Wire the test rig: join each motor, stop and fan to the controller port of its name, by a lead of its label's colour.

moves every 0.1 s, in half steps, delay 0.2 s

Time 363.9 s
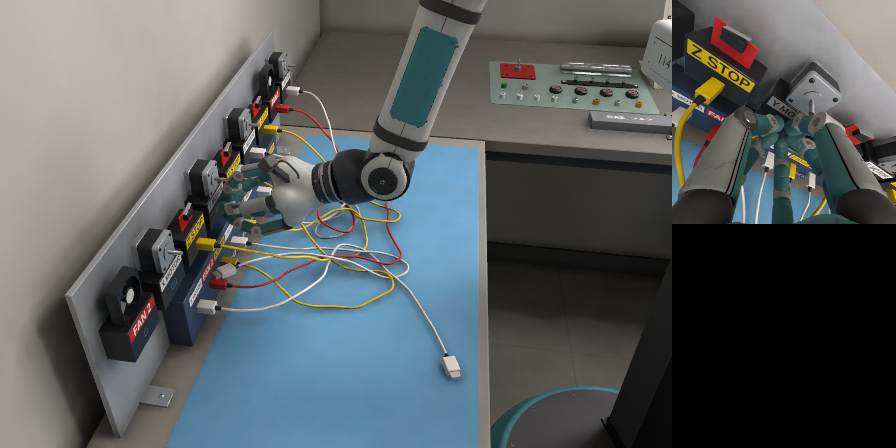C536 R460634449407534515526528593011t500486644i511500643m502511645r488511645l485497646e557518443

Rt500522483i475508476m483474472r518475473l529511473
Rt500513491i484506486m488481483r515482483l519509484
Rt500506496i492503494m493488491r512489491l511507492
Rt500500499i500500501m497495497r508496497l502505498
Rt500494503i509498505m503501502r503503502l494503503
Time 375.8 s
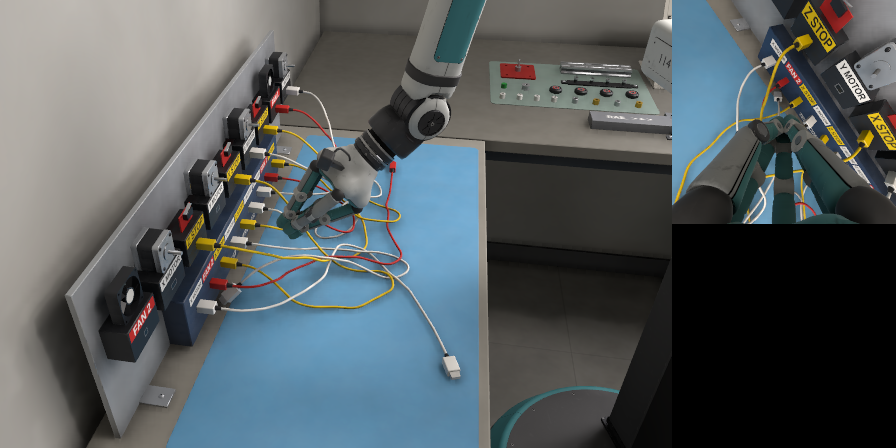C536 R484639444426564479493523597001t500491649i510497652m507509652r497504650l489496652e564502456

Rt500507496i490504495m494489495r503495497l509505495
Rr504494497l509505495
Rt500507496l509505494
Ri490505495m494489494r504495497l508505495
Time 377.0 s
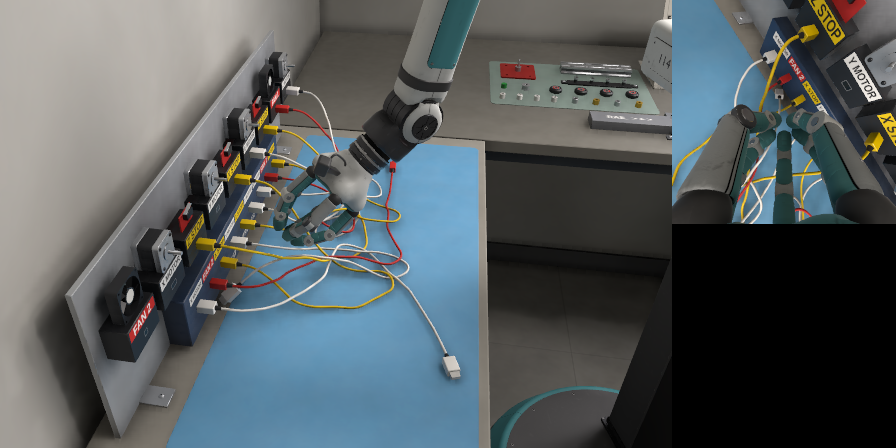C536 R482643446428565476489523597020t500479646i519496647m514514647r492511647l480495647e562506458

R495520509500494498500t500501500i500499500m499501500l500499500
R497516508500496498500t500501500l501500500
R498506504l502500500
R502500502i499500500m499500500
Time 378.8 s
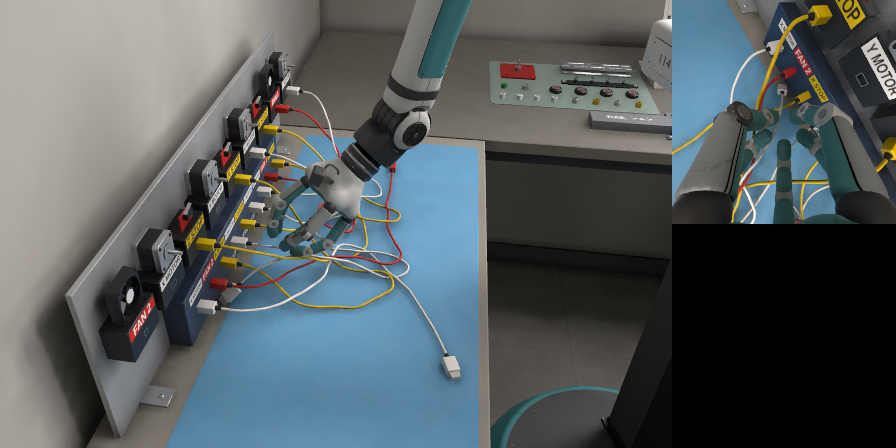C536 R480649447430566472484523596030t500477646i522493646m514519646r487518647l478493647e560512461

R490522497
R498526500
R502522500
R504516500
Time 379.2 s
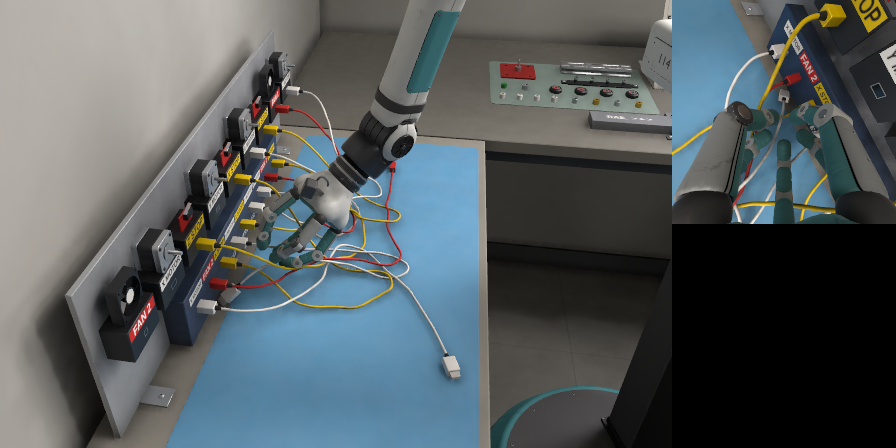C536 R476654445431564467477524594030t500477646i522493646m514519646r487518647l478493647e557518462

R502508502
R502502502
hold
Rt500501500i499500500m499499500r501498499l501501500
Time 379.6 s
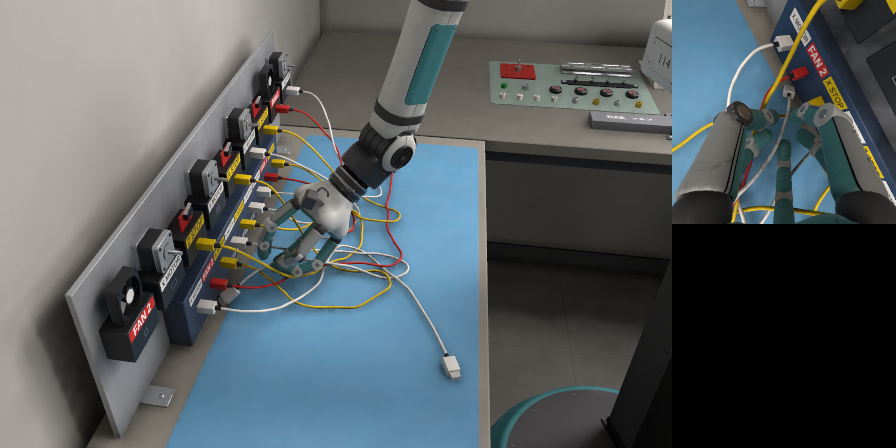C536 R476658445431564467477524594030t500477646i522493646m514519646r487518647l479493646e556522462

Rt500504500i496501500m497497500r503495499l504502500
R502500500r503496500
Rt500504500i495501500m497496500r503497500l504502500
Rt500504500i495501500m497496500r503497500l504501500
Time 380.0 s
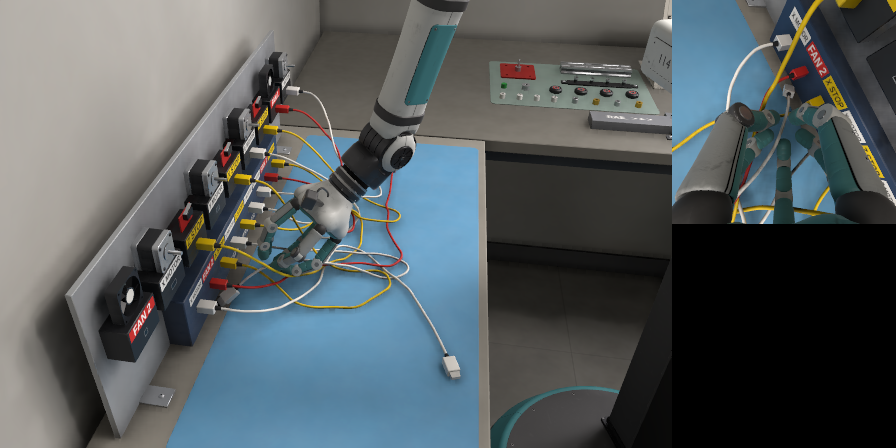C536 R476658445431564467477524594025t500480646i520494647m513517647r488516646l481494646e556522462

Rt500504500i495501500m497496500r503496500l504501500
Rt500504500i495502500m497496500r503496500l504501500
Rt500504500i495502500m497496500r503496500l504502500
Rt500504500i495502500m497496500r503496500l505502500
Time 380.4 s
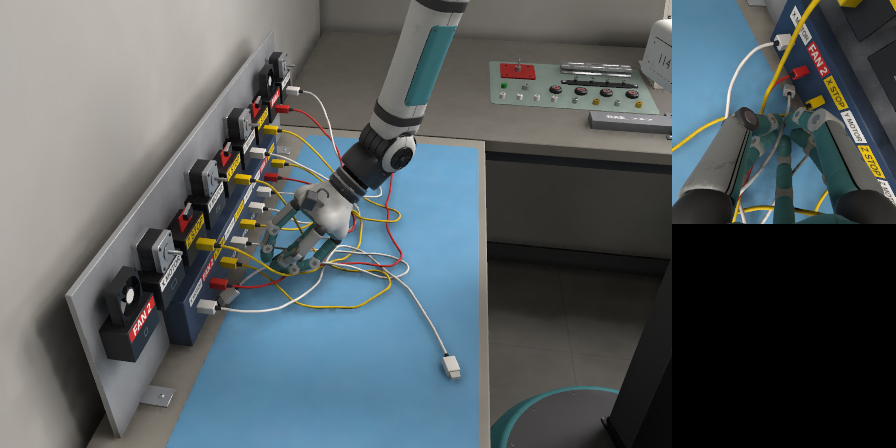C536 R476658445431564467477524594015t500484646i515495647m509513647r491512647l486495647e556522462

Rt500504500i495502500m497495500r503495500l505502500
Rt500505500i494502499m496495499r503494499l506502499
Rt500505500i492502501m495493501r505492501l508503501
Rt500506499i492503500m494493500l509503500
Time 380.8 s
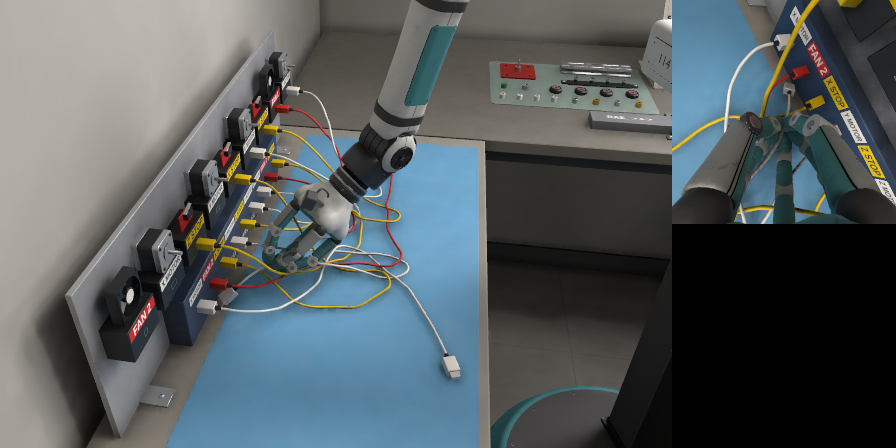C536 R476658445431564467477524594008t500488647i511496648m507510648r494510648l489496648e556522462

Rt500508498i490503498m493491498r506491497l511504498
Rt500509498m493491496l511505496
Rt500510498i490503496r504494497l508504497
Rt500511497i492503496m494493496r504492496l508504496
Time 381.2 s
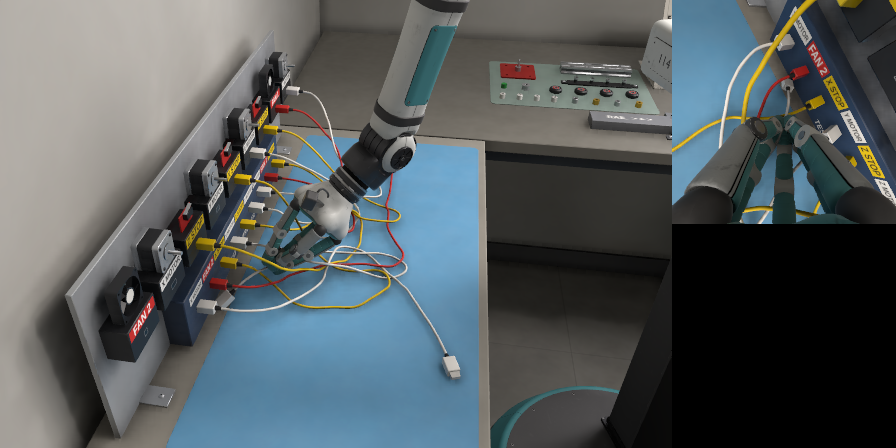C536 R476658445431564467477524594005t500489649i509497651m507509652r495509652l490495652e556522462

Rt500514492i482506491m488484491r510484491l518507491
Rt500522485i470510481m480474481r518473481l531511481
Rt500529479i459513470m473464469r524464469l542515469
Rt500530478i458514468m473463467r525463467l543515467
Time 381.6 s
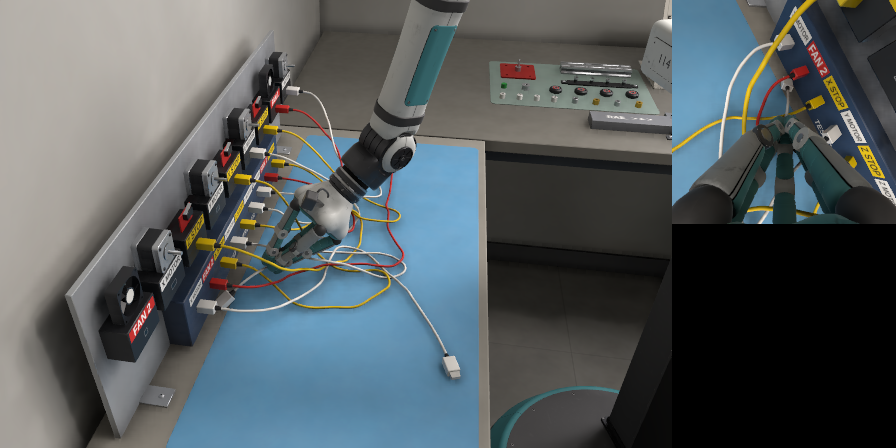C536 R476658445431564467477524594003t500491650i509497651m507508652r496508651l491496651e556522462

Rt500529479m473464467
hold
R502494500
R504488500
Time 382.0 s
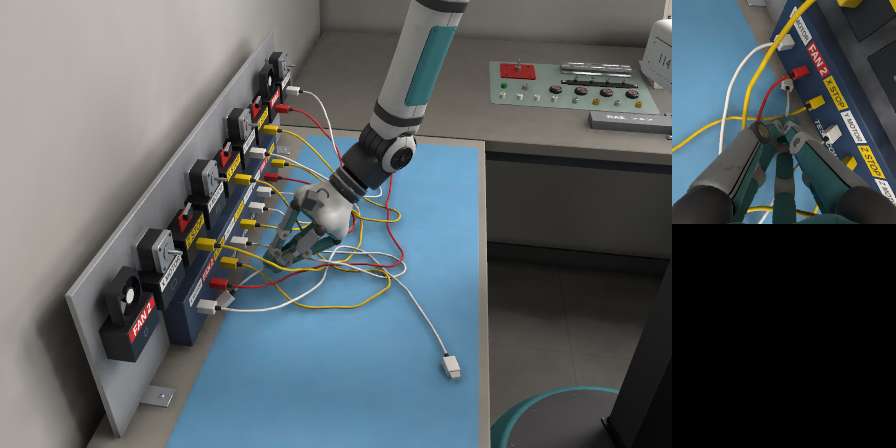C536 R476658445431564467477524594000t500492649i507497651m506507651r496507651l492496651e556522462

R508480501
R510472499
R510462497
R509452495
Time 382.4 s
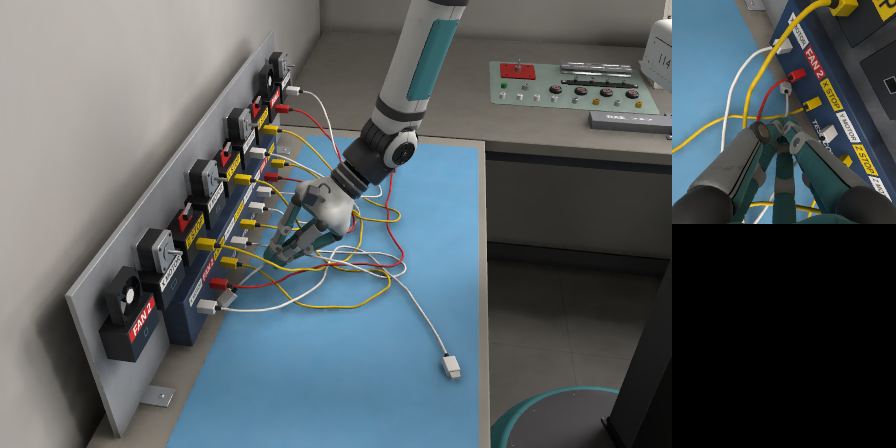C536 R477654445431564467478524594000t500492649i507497651m506507651r496507651l492496651e557519462

R511444495
R511440495
R513440495
R517444496
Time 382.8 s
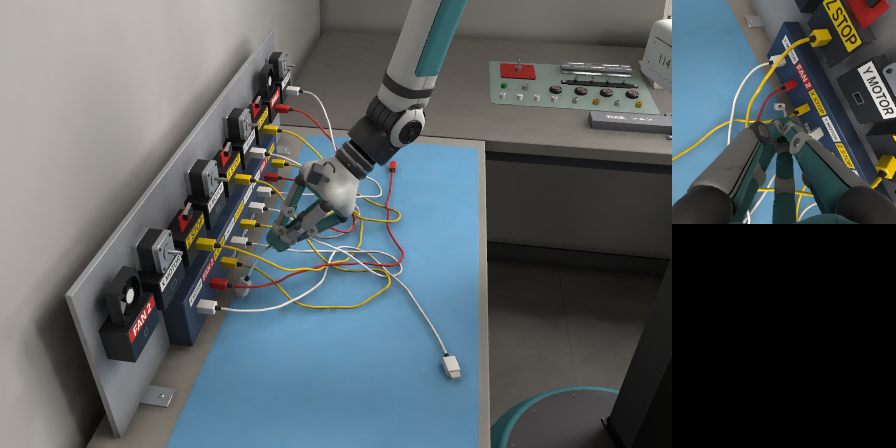C536 R479645444431564467478524594000t500492649i507497651m506507651r496507651l492496651e560511461

R521450496
R523460497
R518474498
R512484499
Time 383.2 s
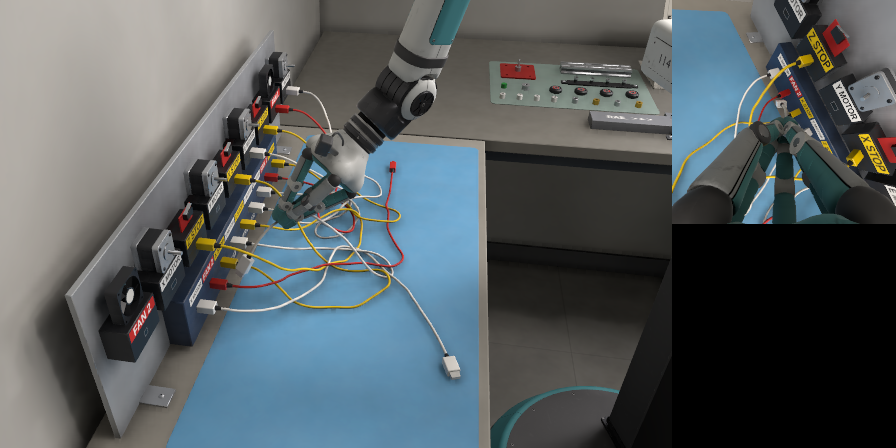C536 R482633443431564467478524595000t500492649i507497651m506507651r496507651l492496651e565500460

R506492499
hold
hold
hold
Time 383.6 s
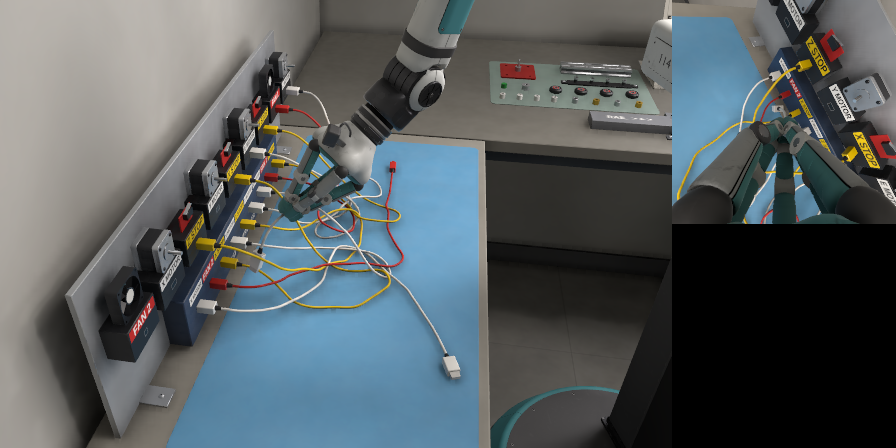C536 R484631443431564467478524594000t500492649i507497651m506507651r496507651l492496651e568497460

hold
hold
R512494503
R522492503
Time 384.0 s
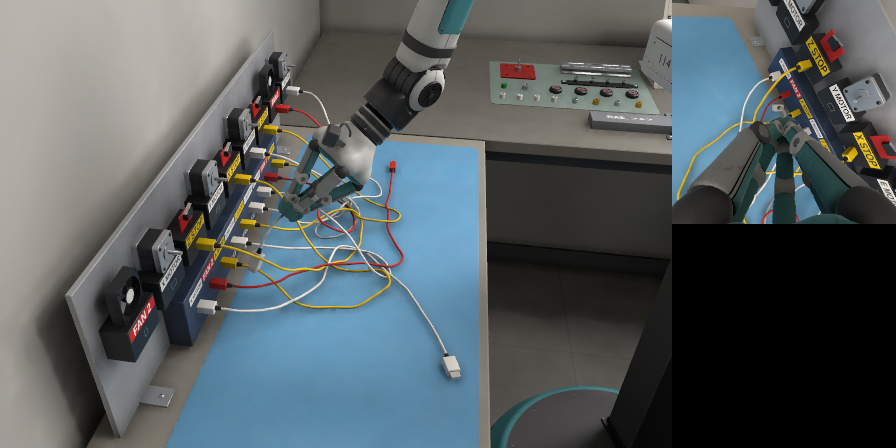C536 R484631443431564467477524594000t500492649i507497651m506507651r496507651l492496651e568497460

R528490503
R532490502
R534490500
R540490499
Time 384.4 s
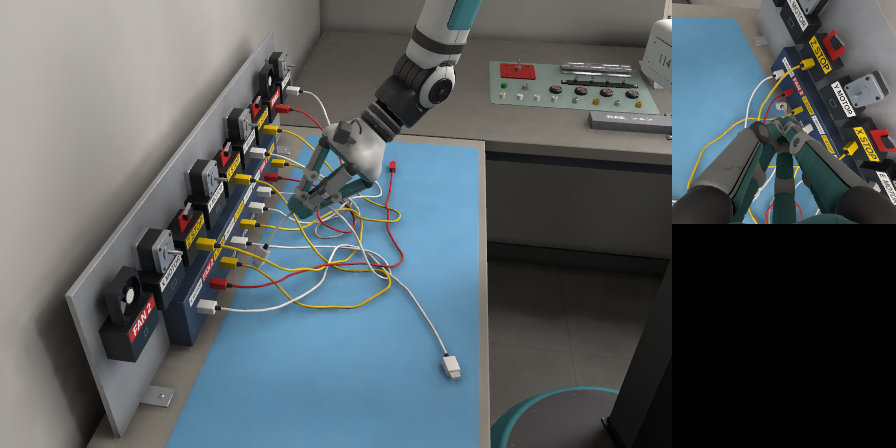C536 R489629443431564467477524594000t500492649i507497651m506507651r496507651l492496651e569495460

R547494495
R551494492500498500500
R560498485500494500500
R565498475500490500500
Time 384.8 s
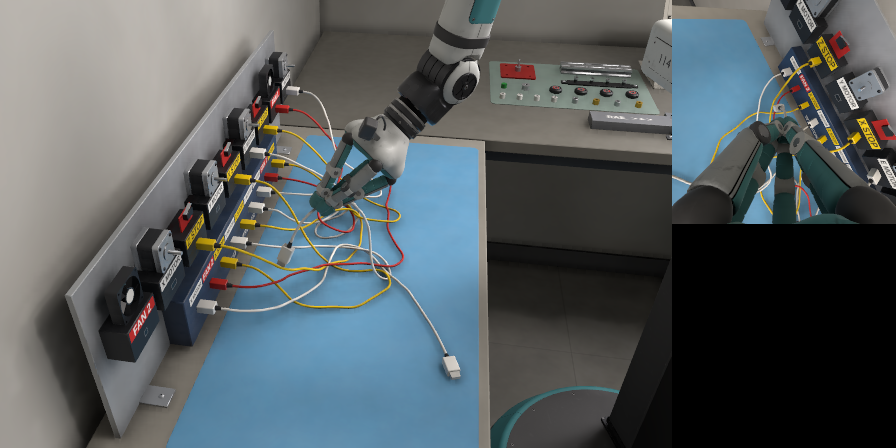C536 R498628442431564467477524594000t500492649i507497651m506507651r496507651l492496651e572491460

R560502465500484500500
R546504453500480500500
R527512441500474500500
R514520431500470500500
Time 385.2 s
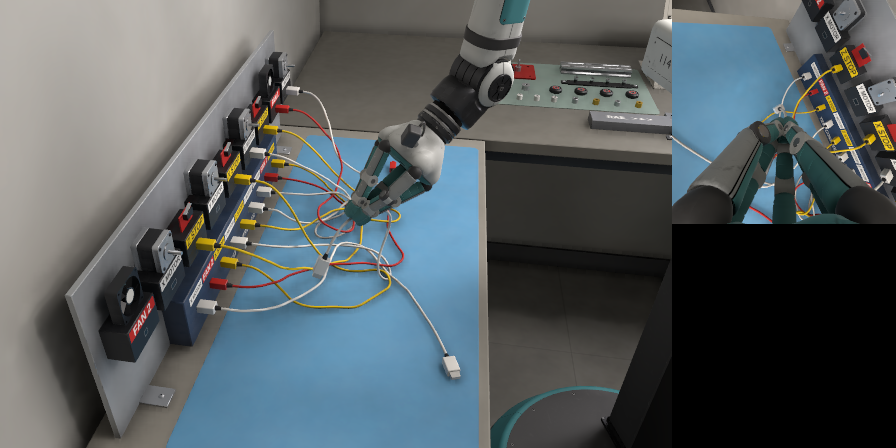C536 R510628435434564461469523592000t500492649i507497651m506507651r496507651l492496651e574488458

R500530430500472500500
R489536434498476500500
R487544440498482500500
R486550448500486500500
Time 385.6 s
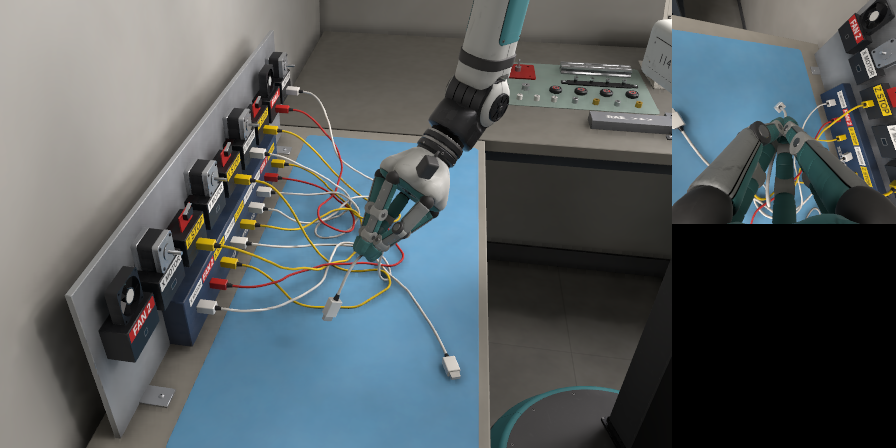C536 R512634420443565449451523584000t500492649i507497651m506507651r496507651l492496651e570492453

R486558466500490500500
R487562486500492500500
R497560512500492500500
R505552531500490502500
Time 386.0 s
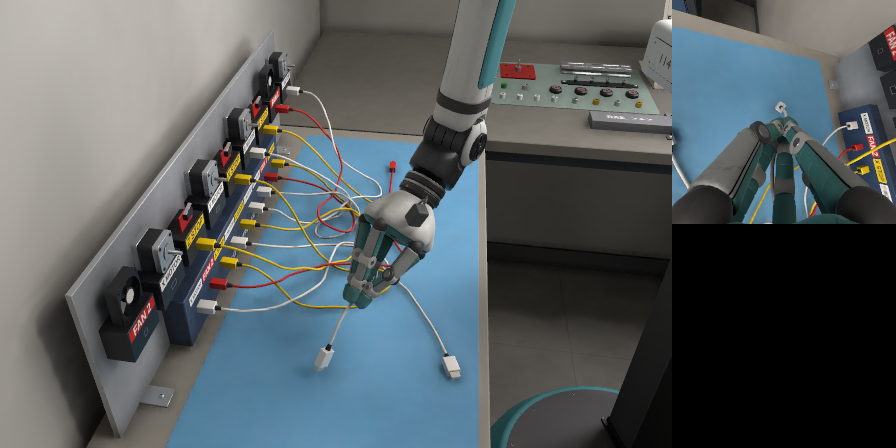C536 R508646410449565444443524579000t500492649i507497651m506507651r496507651l492496651e563504447

R508540537500490502500
R508532533500492500500
R509528529500492500500
R509524527500494500500
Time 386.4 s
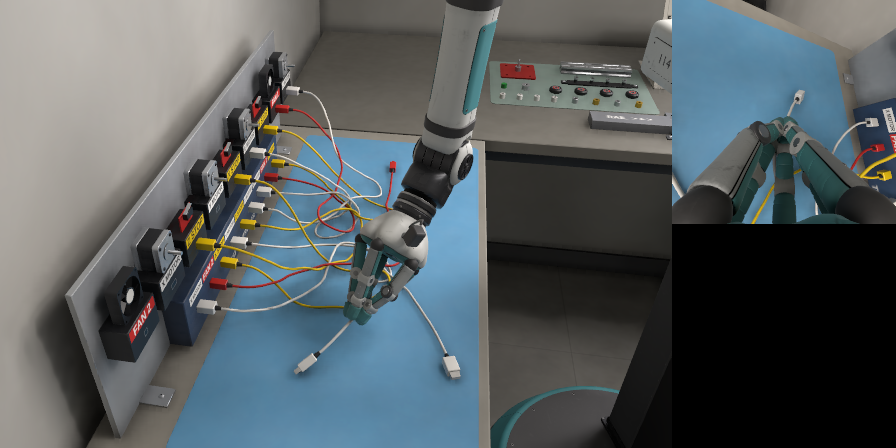C536 R509656416452564440438523575000t500492649i507497651m506507651r496507651l492496651e558515452

R509518523500496500500
R506514519500496500500
R505510513500496500500
R505506511t500528480i459513469m474465468r524465469l541515468
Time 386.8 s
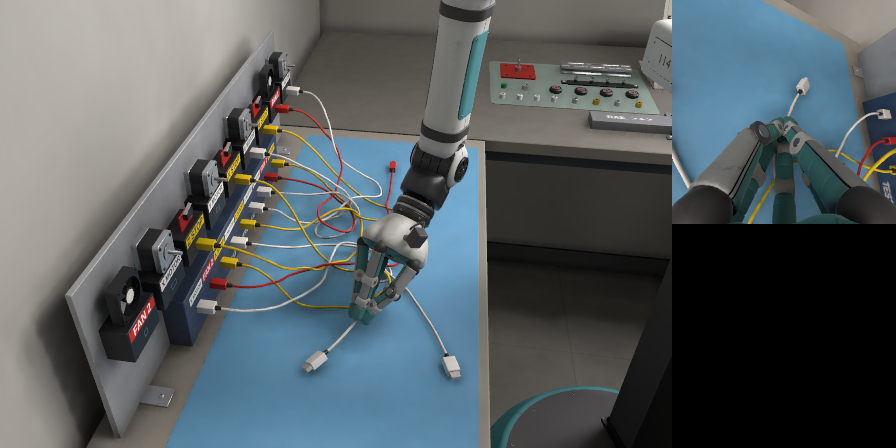C536 R511662421455564438434523572000t500492649i507497651m506507651r496507651l492496651e556520458

R503502506500498500500t500516487i472509480m482476480r516476480l528511480
Rt500493495i498501493m497498492r500498493l503502492
Rt500478499i523493498m513519498r485519498l478494498
Rt500478499i525493495m513519496r484521495l476494495
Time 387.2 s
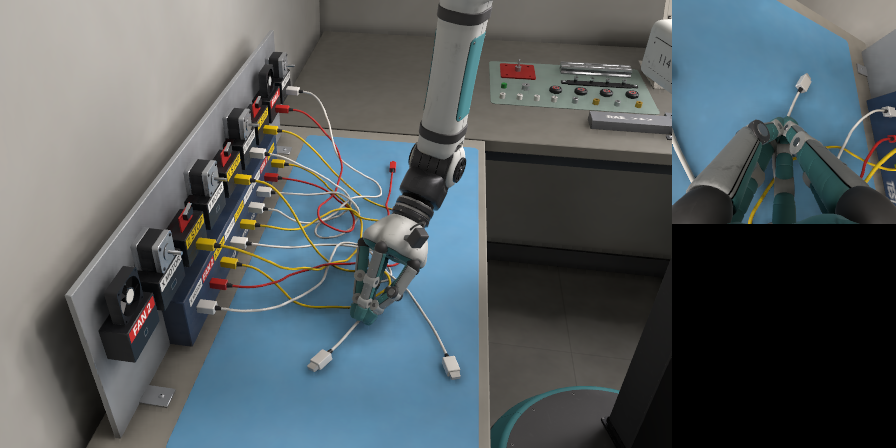C536 R511663422456564437433523571001t500491648i508497651m506507651r496507651l491496651e556522460

Ri524494497r484522495l474493495
Ri511497499r488516495l488497498
Rr491513497l496499500
Ri500500501r492511501l498500503
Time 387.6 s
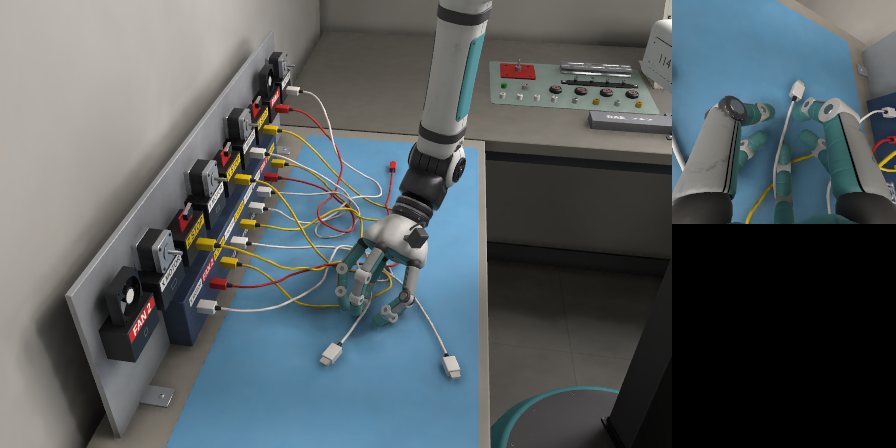C536 R511663422456564437433523570043t500469646i530491646m517524647r483523644l471490644e556522460

R502500504r492510503
Ri499500500r492510505l499499502
R502498504r493509505
R502494504r493509505
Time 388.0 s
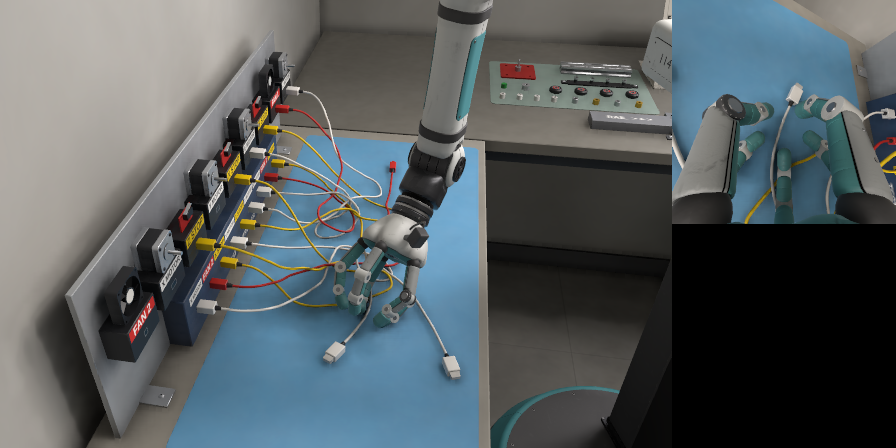C536 R511663422457565437433523570049t500468646i532490647m519526647r481527642l469490647e556522460

R501488506r494508505
R502482504r496506504l501500499
R500478500r498502503
R499472492r503496500
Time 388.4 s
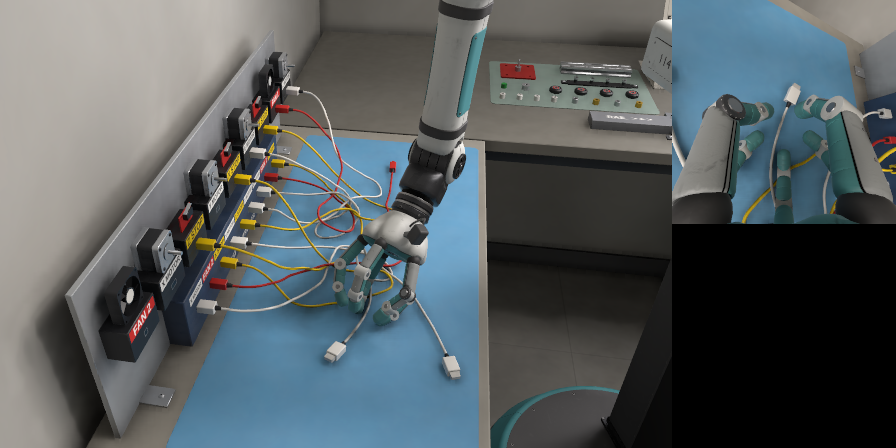C536 R511661422456565437433523571054t500468646i531490647m519526647r476533647l468490647e557521460

R492470481500498500500r506492499
R487472470500496500500r506493498
R479478457500494500500
R474486445500492500500r502497499
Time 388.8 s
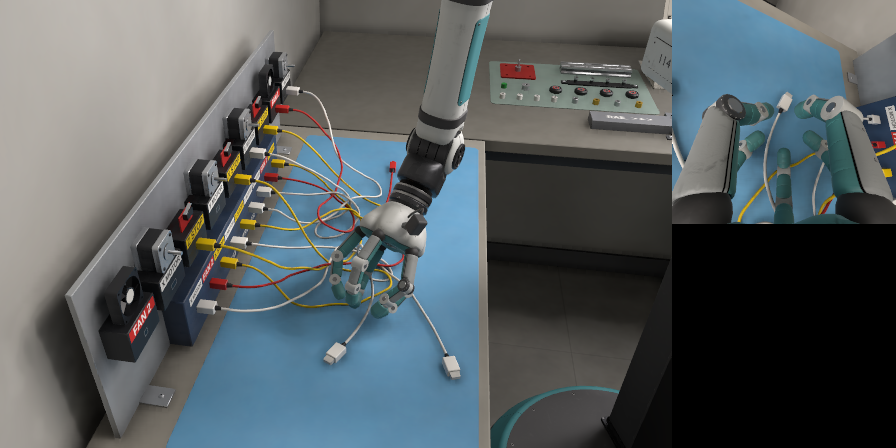C536 R509655419457565437432523570051t500468646i531490647m519526647r478530648l469490646e558516458

R471496438502492500500
R473506440502492498500r500499500
R477510451500492498500
R484512466
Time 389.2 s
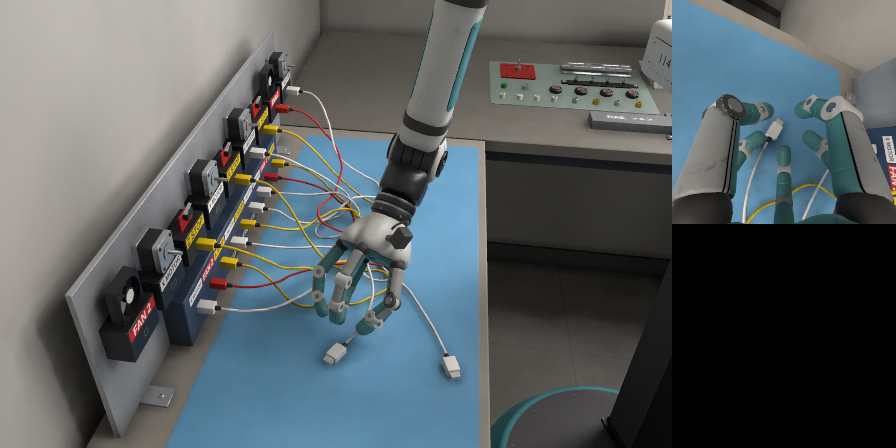C536 R504654407461565435429523566049t500468646i531490647m519526647r481526647l469490646e558515450

R492508479500498500500
R497504490500498502500
hold
hold
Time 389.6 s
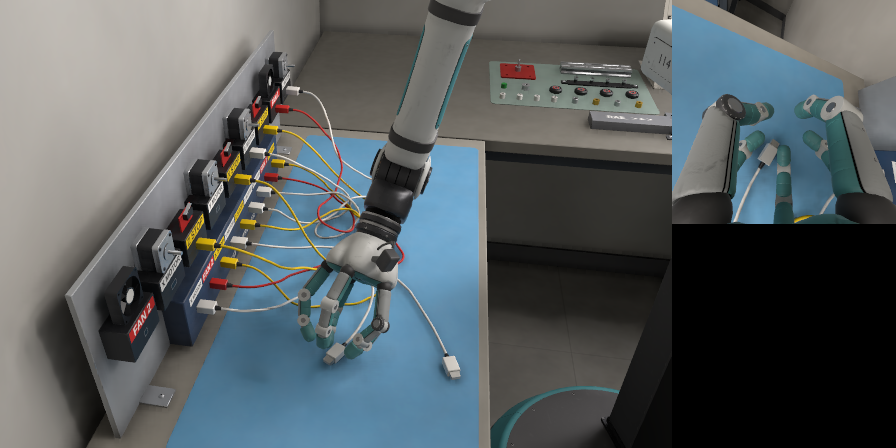C536 R500656400464566434427523564049t500468646i531490647m519526647r481526647l469490646e557519445

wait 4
R502498504
hold
hold
hold
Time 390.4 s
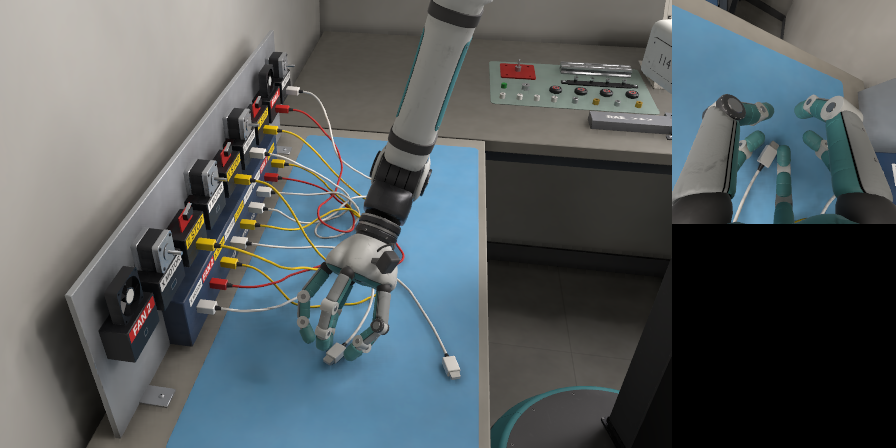C536 R500656400463566434426523564049t500468646i531490647m519526647r481526647l469490646e557519445

R503502512500508500500
R503508525500516500500
R505510529500518500500
R505510527500516500500
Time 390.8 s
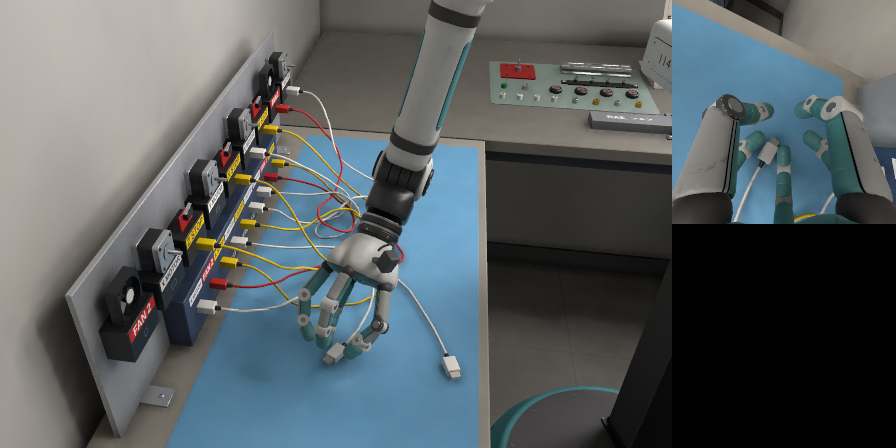C536 R500657402461566435429523566049t500468646i531490647m519526647r481526647l469490646e557519445

R502514518500510500500
R503520508
R502522502
R502518502t500501500i498500500m499498500r502498500l501501500
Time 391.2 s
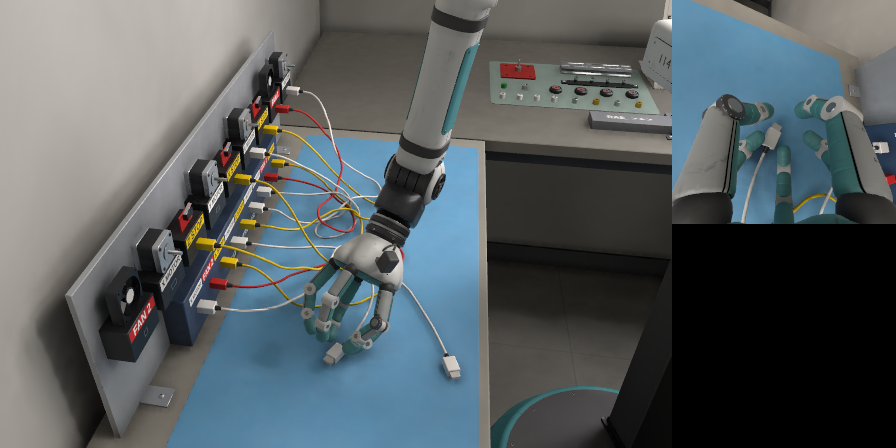C536 R500660406455566439435523573049t500468646i531490647m519526647r481526647l469490646e556520446

R502510502t500505500i495501500m496495500r504495500l504502500
R504508502t500508500i492503500m495493500r504493500l507503500
R504508502t500510500i490503500m493491499r505492500l509505500
R504506504t500511500i489504500m493491499r505491500l510505500
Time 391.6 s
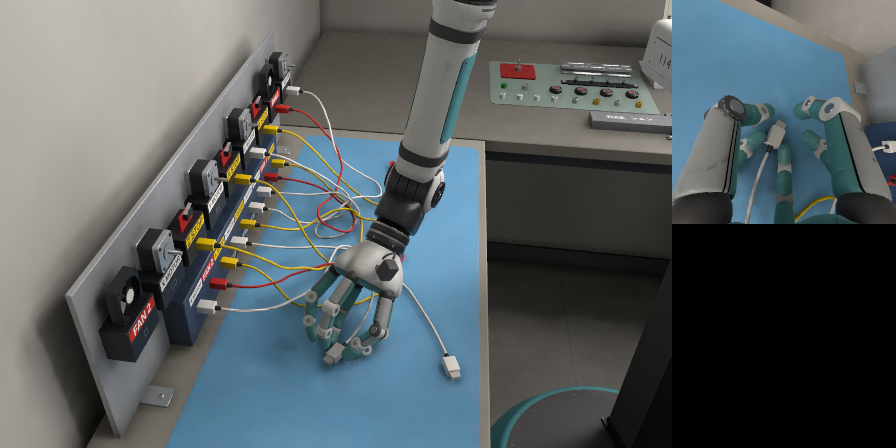C536 R501664406455566439435523573042t500471646i529490647m517523647r484523647l473489646e556524446

R504504504t500511500i489504500m497495500r499500500l497502500
R504504502t500505500i495502500m497496500
R504504502t500501500i498501499m500499500r499496499l500504500
R506506505t500504497i493502495m495493495r505489496l509507497
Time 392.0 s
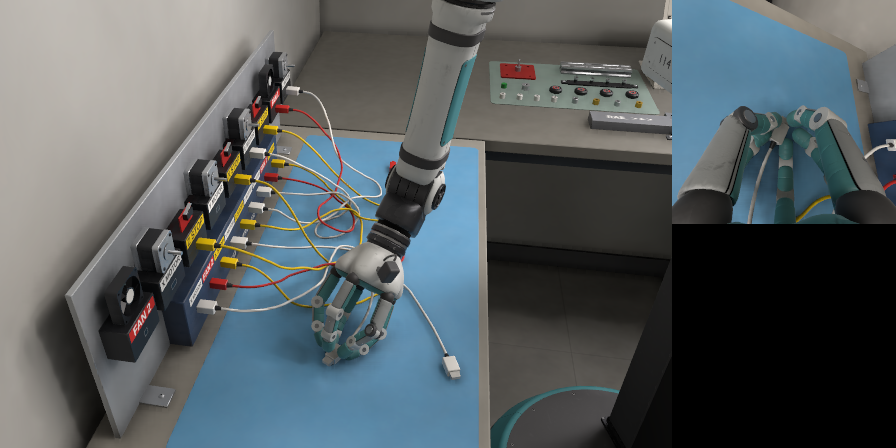C536 R501665407455566439435523573022t500484647i517495647m511515647r489519647l480490646e555525447

Rt500512492i482506488m489485488r511480489l519510490
Rt500518487i474508480m484478480r515473480l526514481
R500500500t500516489m486481483r513473480l524516481
Rt500509494i486504490m491487490r507480487l516514488
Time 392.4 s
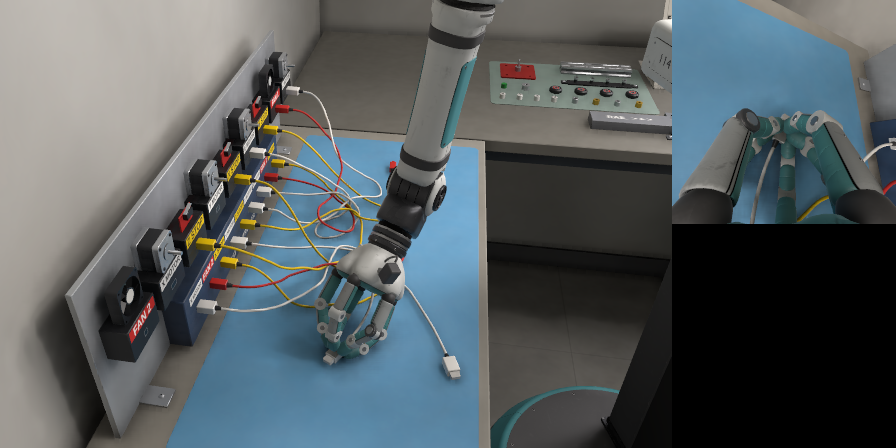C536 R501666407455566440436523573008t500490643i509497642m506509642r496516645l487488644e555526447

R504496500t500508495i487504491l515514489
R502490502i488503492m492488491r506481488l514514490
R502482502
R502474502t500507495
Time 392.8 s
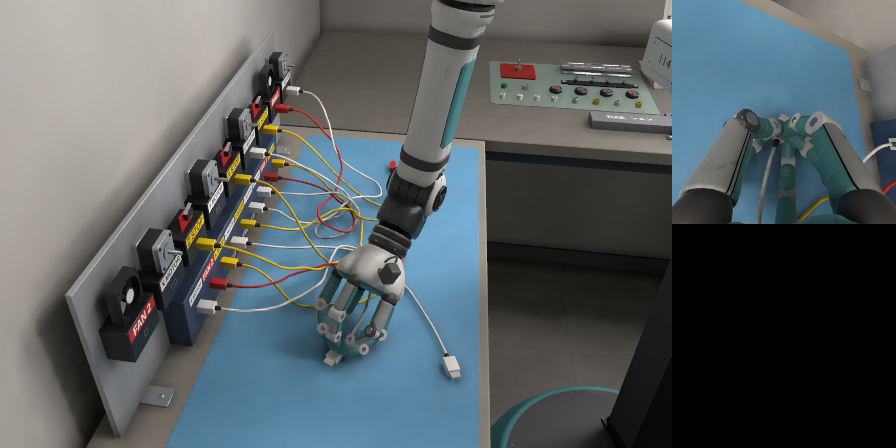C536 R501665407455566439435523573007t500490642i508498642m505508642r496515644l488488644e555525447

R502470500
R502472500
R502482502
R502492502
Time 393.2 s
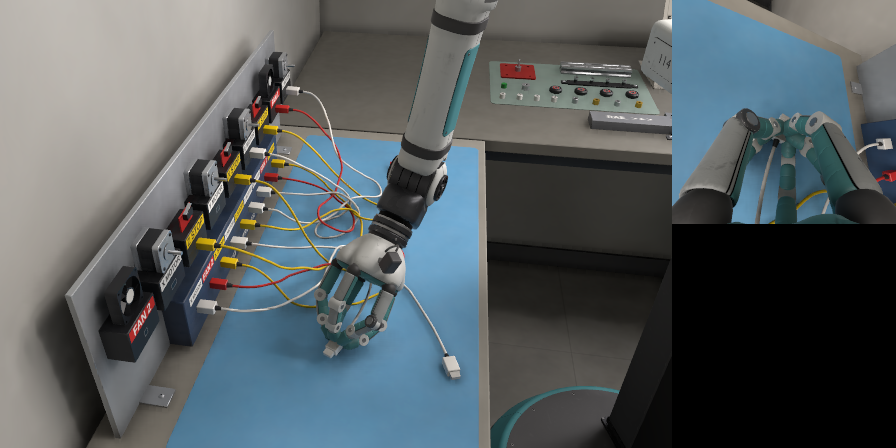C536 R501660407455566439435523573007t500490642i508498642m505508642r496515644l488488644e556521447

hold
hold
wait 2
R501462510498510502500l514515489
R497426524496524504500
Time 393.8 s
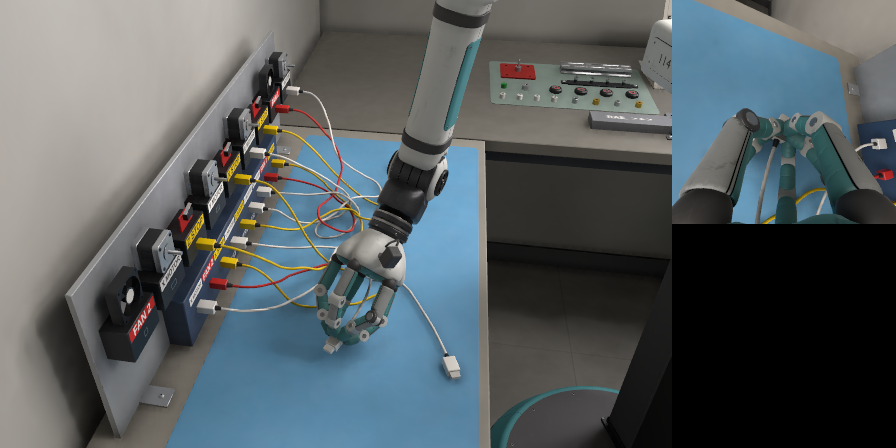C536 R501659407455566439435523573008t500490642i508498642m505508642r496515644l488488644e557519447

R492410553496546504500t500509495i487504490m491487490r507480487l515515488
R483414579495564506500t500510494i485505489m491486489r507479485l516516487
R469432591495572509500t500512493i483505487m489484487r509476483l519517485
R455452593497574512500t500513491i480506485m487482484r511474480l521518482
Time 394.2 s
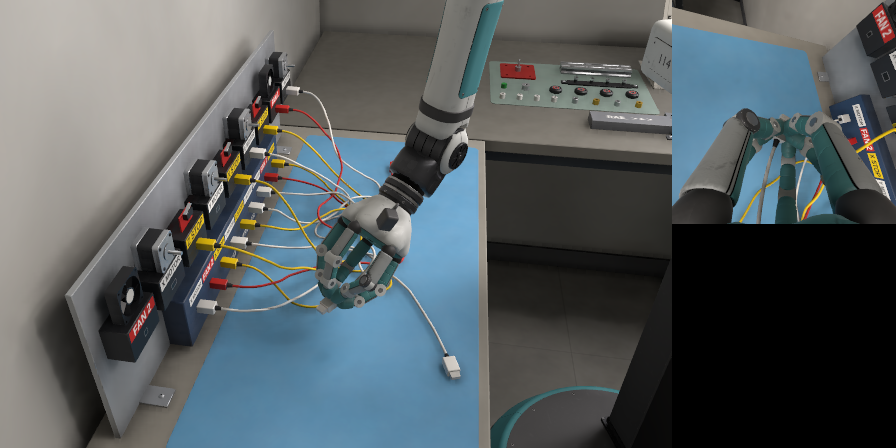C536 R499644415440563451455524586007t500490642i508498641m505508642r496515644l488488644e561508448

R437468589500574514500
R422478584502572518500i481506485
R411492572500562520500
R407500556498550520500
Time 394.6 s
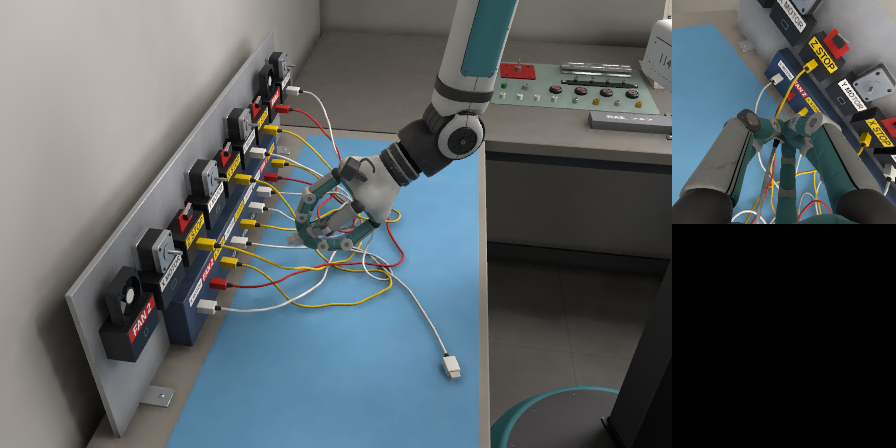C536 R487634436418556489503524597007t500491642i507498641m505509642r496515644l488488644e565500446

R417504539498534516500
R435504521499518510500
R463502510
Rt500512492i483505486m489483485r510475481l519518484
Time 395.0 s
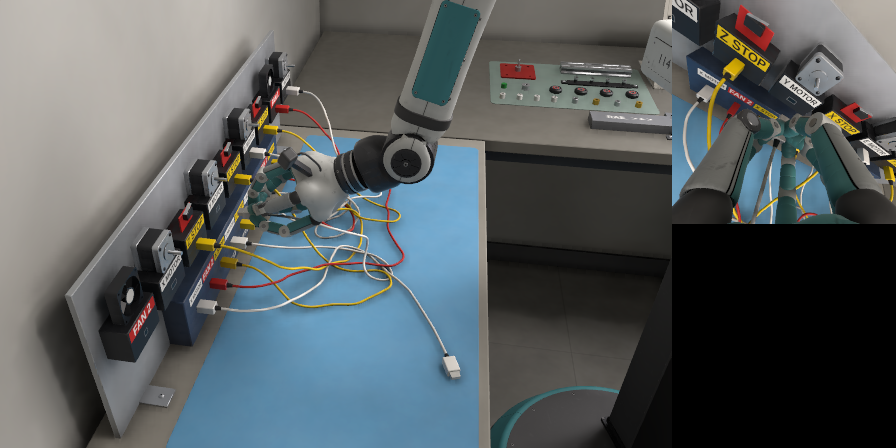C536 R469634447412545515530527592007t500491642i507498641m505509642r496515644l488488644e561509443

R498498502t500510494i485504489m490485488r508477485l516517487
Rt500507496i489503492m492488491r505480488l513516490
hold
Rr506480487l513516490
